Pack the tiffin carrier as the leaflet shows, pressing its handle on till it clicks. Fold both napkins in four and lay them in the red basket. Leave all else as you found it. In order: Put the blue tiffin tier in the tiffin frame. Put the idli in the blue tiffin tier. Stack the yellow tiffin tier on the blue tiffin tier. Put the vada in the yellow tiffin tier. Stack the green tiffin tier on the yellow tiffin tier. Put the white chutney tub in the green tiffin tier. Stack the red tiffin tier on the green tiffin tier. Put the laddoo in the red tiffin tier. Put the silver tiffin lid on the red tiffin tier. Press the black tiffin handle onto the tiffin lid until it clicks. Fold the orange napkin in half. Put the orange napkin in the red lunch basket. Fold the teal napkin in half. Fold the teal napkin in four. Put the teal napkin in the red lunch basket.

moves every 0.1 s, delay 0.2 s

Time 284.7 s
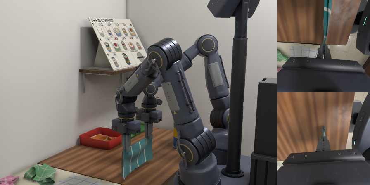C510 R511628637500600500588500452002e574523647 L487628594500600500587500451002e521524539

R506500497 L506499497
R504500498
L502500499
hold
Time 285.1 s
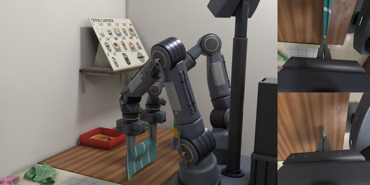C510 R514628636500600500588500452002e576522647 L491628593500600500588500452002e522524537

hold
L501499500
hold
hold
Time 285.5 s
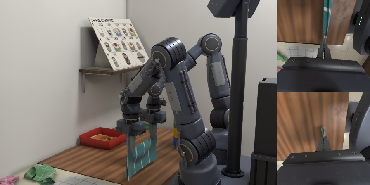C510 R514628635500600500588500452002e576522647 L491628593500600500588500452002e522524537

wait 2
R501499500
hold
R499500501499499499500 L499501501499500499500
R497502502498499497500 L497502502498500497500
R495504504498500495500 L495504503497500495500
R493505504497500493500 L493505504497500494500
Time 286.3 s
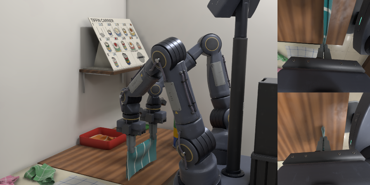C510 R514628636501600499588499452002e575523647 L490628593501600499588499452002e521524539

R491506505496500492500 L491506506496500492500
R490507506495500491500 L490506506495500491500
R489508507495500491500 L489508507495500491500
R489509507495500491500 L489509506495500492500
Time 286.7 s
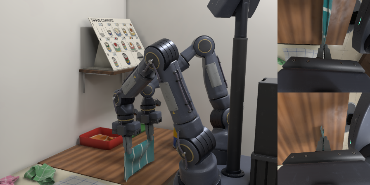C510 R510631638511599494587488453002e565526647 L487631595511599494587487452002e513527546

R489510506495500492500 L489509506495500492500
R490510505495500492500 L490509506495500492500
R490510506496500492500 L490510506496500492500
R490510507496500493500 L490510506496500492500e481516522
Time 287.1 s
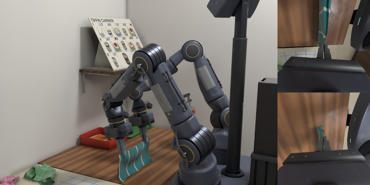C510 R505635640523596487585473454002e553532649 L482635597523596487584473454002e504532555

R490510506496500493500 L490510506496500493500
R490511506496500493500 L491511506496500493500
R490511506496500493500 L490511505496500493500
R490511506496500493500 L490511506496500493500
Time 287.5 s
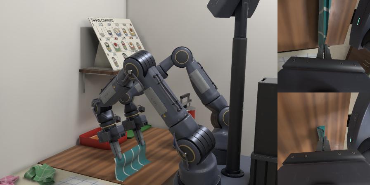C510 R501639643534592481581462456002e543539651 L477639600534592481581462455002e497539563

R490511506496500493500 L490510506496500493500
R490511506496500493500 L490511506496500493500
R490511506497500494500 L490511506497500494500
R490511506497500495500 L490511506497500495500
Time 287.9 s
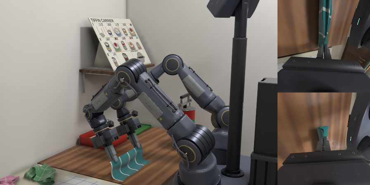C510 R496644646543587476577451458002e534549653 L473644603543587476576451458002e489548570

R490512505497500495500 L490511505497500496500
R490512506497500495500 L490512506497500495500
R490512506497500495500 L490512506497500495500
R490511506497500496500 L490511506497500495500
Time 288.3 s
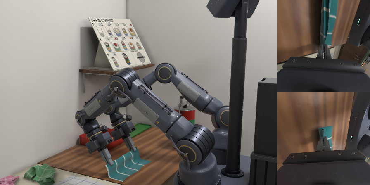C510 R492649648550582473572443461002e527559655 L468649605549583473572444460002e484557575

R492509504498500496500 L492509504498500496500
R494507504499500497500 L494508504498500497500
R496505503499500497500 L496505503499500498500
R498503502 L498503502499500498500
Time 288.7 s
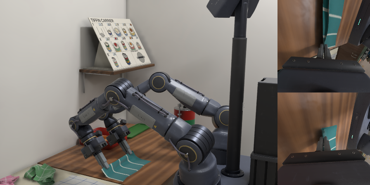C510 R487653650555578470568437463002e522568657 L464653607555578470568437462002e480566580

hold
R501500500
hold
hold
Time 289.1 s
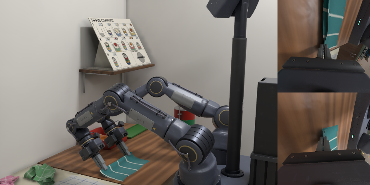C510 R486654651556577469567436463002e521571657 L463654608557576469567435463002e479569581

R501499500500500500512 L501499500500500500512
hold
hold
hold
L501500499
